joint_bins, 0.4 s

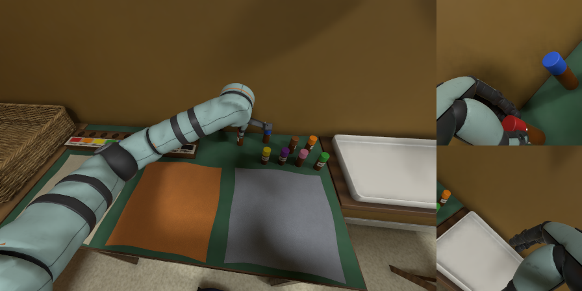R joints -4 96 53 125 -120 102 -172, 422 -369 257, 0 0 -100, 100 0 0, 81, tips 13 -10 103, 18 89 104, 3 90 105. L joints 76 30 -47 92 68 -110 96, 622 41 58, 0 0 -100, -100 0 0, 14, tips 13 -25 104, 18 -51 106, 3 -53 105. Torso joints 142. Base. Head 12 34. Camera 217 16 466, 63 17 -76, 19 -98 -5

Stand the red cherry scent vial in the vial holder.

128 128 128 128 128 128 128 255 128 128 128 128 128 128 128 128 128 130 128 129 129 132 124 129 0 129 127 128 128 128 128 128 128 128 128 128 128 128 128 128
